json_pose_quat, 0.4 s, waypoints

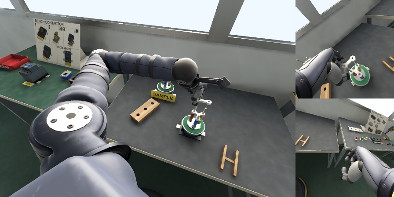R 360 -399 241, 0 26 -97, 100 0 0, 11, tips 17 28 106, 18 66 108, 6 43 74, -10 40 66, -21 39 59. L 495 192 211, 6 -21 -98, -98 -21 -1, 7, tips 18 -31 107, 18 -60 108, 7 -45 63, -10 -43 56, -22 -42 51. Base. Head 50 47. Camera 102 61 608, 44 52 -73, 76 -65 0
{"right": {"position": [0.360, -0.399, 0.241], "rotation": [0.092, -0.700, -0.702, -0.091], "gripper": 0.011, "thumb": [0.017, 0.028, 0.106], "index": [0.018, 0.066, 0.108], "middle": [0.006, 0.043, 0.074], "ring": [-0.010, 0.040, 0.066], "little": [-0.021, 0.039, 0.059]}, "left": {"position": [0.495, 0.192, 0.211], "rotation": [0.063, 0.774, -0.624, 0.087], "gripper": 0.007, "thumb": [0.018, -0.031, 0.107], "index": [0.018, -0.060, 0.108], "middle": [0.007, -0.045, 0.063], "ring": [-0.010, -0.043, 0.056], "little": [-0.022, -0.042, 0.051]}, "base": [0.000, 0.000, 0.000], "head": [0.865, 0.818]}

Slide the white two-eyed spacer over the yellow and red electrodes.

{"right": {"position": [0.360, -0.400, 0.241], "gripper": 0.012, "thumb": [0.017, 0.029, 0.106], "ring": [-0.010, 0.040, 0.065]}, "left": {"position": [0.496, 0.192, 0.208], "gripper": 0.000, "thumb": [0.017, -0.033, 0.105], "index": [0.019, -0.054, 0.104], "middle": [0.007, -0.044, 0.064], "ring": [-0.010, -0.042, 0.056], "little": [-0.021, -0.042, 0.051]}, "head": [0.859, 0.818]}
